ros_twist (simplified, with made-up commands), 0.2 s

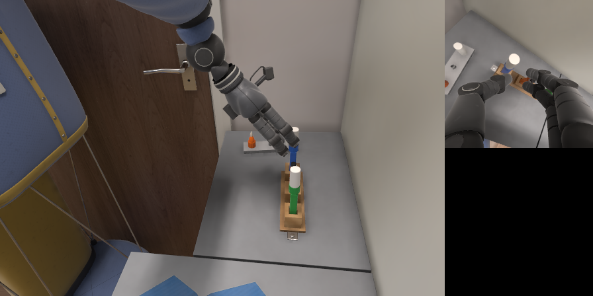R 736 125 147, 57 8 -82, 52 -81 29, 23, tips 0 -25 176, 15 23 178, -15 19 178. Camera 821 -469 590, -29 74 -60, 95 30 -9

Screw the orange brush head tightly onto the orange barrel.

twist: {linear: {x: -0.172, y: 0.141, z: -0.063}, angular: {x: 0.06, y: 0.65, z: -0.25}}
gripper: {position: 0.026}
thumb: {thumb_x: 0.000, thumb_y: 0.000, thumb_z: 0.000}
index: {index_x: 0.000, index_y: 0.000, index_z: 0.000}
middle: {middle_x: 0.000, middle_y: 0.018, middle_z: 0.003}
